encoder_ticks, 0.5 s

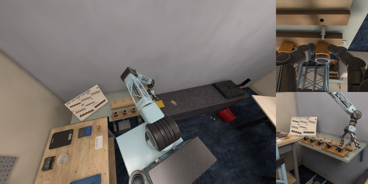R joints 1 91 -44 82 57 64 44, 539 -298 941, -43 20 -88, -34 -94 -5, 24, tips 0 -25 175, 30 125 157, 0 23 178, -30 125 157. Torso joints 904. Base. Camera 7 168 2048, 54 -28 -79, -47 -88 0
2059,3078,1545,2981,2700,2779,2548,24,0,-25,175,30,125,157,0,23,178,-30,125,157,904,0,0,2048

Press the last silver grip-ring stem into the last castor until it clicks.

2064,3084,1552,2977,2707,2770,2549,24,0,-26,175,30,124,158,0,23,178,-30,125,157,904,0,0,2048
